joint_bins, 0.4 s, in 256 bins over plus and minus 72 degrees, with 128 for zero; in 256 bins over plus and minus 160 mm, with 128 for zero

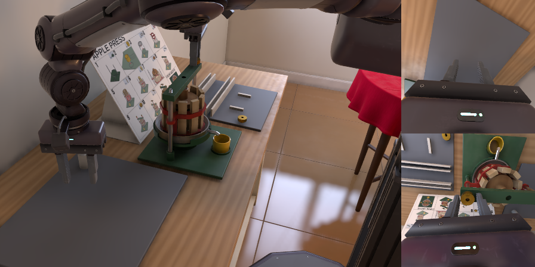R joints 109 24 -127 93 -60 16 -37, 512 -131 242, 0 0 -100, -24 97 0, 37. L joints 95 49 -125 75 -61 11 53, 533 375 164, 0 0 -100, 91 42 0, 42. Torso joints 823. Base. Camera 99 827 663, 31 -78 -55, -92 -40 5

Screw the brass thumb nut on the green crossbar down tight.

128 128 128 128 129 127 46 85 128 128 128 128 128 128 128 97 128 128 128 128
